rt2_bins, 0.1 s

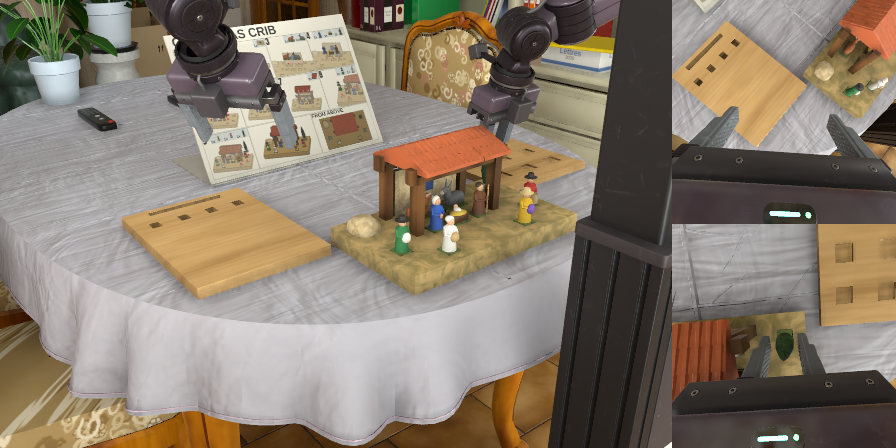R 276 -141 869, 26 -1 -97, -1 -100 0, 33. L 278 317 991, 30 -44 -85, -83 -56 0, 110. Base. Camera -487 718 1252, 74 -52 -42, -58 -81 -2

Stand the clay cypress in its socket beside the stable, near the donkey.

0 128 128 135 128 128 128 179 128 128 128 128 128 128 0 128 128 128
